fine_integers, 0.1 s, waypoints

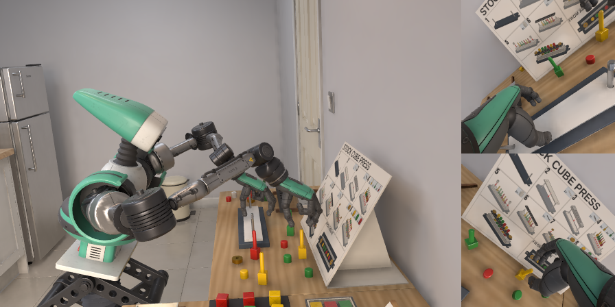R 610 -219 105, 0 0 -100, 100 9 0, 32, tips 15 23 124, 24 70 125, 6 70 125, -10 40 66, -21 39 59. L 502 41 46, -1 1 -100, -100 0 1, 63, tips 16 -7 125, 24 -84 125, 7 -85 125, -10 -40 59, -22 -41 53. Base. Camera 468 -1352 544, -3 98 -21, 100 1 -7
60990,-21852,10469,-21234,-23136,-67,3195,1521,2330,12443,2364,7026,12540,602,7024,12534,-999,4045,6587,-2094,3881,5937,50197,4104,4595,-22202,22151,245,6262,1560,-698,12453,2420,-8445,12496,661,-8475,12495,-972,-4017,5913,-2183,-4067,5254,0,0,0

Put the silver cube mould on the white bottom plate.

61012,-21803,10448,-21286,-23122,-40,3243,1534,2285,12459,2371,7019,12502,600,7043,12541,-1011,3968,6601,-2060,3877,5915,53446,8057,5152,-22205,22153,239,6256,1463,-770,12374,2417,-8484,12495,657,-8516,12497,-982,-4047,6216,-2083,-3967,5854,40,-47,5
